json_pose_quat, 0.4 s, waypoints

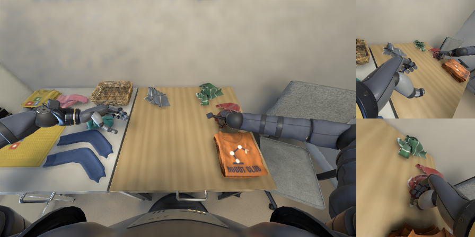R 543 -247 818, 6 -1 -100, 96 -26 6, 10, tips 15 34 125, 21 59 125, 4 59 125, -13 57 122, -27 60 109. L 423 241 992, -27 -77 -58, -94 33 0, 62, tips 15 -8 124, 21 -85 125, 4 -85 125, -12 -86 122, -28 -88 109. Base. Head 0 52. Camera 124 1 1408, 62 0 -79, 0 -100 0
{"right": {"position": [0.543, -0.247, 0.818], "rotation": [0.022, 0.793, 0.608, 0.020], "gripper": 0.010, "thumb": [0.015, 0.034, 0.125], "index": [0.021, 0.059, 0.125], "middle": [0.004, 0.059, 0.125], "ring": [-0.013, 0.057, 0.122], "little": [-0.027, 0.060, 0.109]}, "left": {"position": [0.423, 0.241, 0.992], "rotation": [0.375, 0.514, -0.724, 0.268], "gripper": 0.062, "thumb": [0.015, -0.008, 0.124], "index": [0.021, -0.085, 0.125], "middle": [0.004, -0.085, 0.125], "ring": [-0.012, -0.086, 0.122], "little": [-0.028, -0.088, 0.109]}, "base": [0.000, 0.000, 0.000], "head": [0.001, 0.909]}

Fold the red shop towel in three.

{"right": {"position": [0.547, -0.248, 0.814], "rotation": [0.019, 0.793, 0.608, 0.017], "gripper": 0.000, "thumb": [0.015, 0.043, 0.124], "index": [0.021, 0.053, 0.125], "middle": [0.004, 0.052, 0.125], "ring": [-0.013, 0.048, 0.122], "little": [-0.027, 0.052, 0.109]}, "left": {"position": [0.424, 0.240, 0.992], "gripper": 0.063, "middle": [0.004, -0.086, 0.125]}, "head": [-0.001, 0.908]}
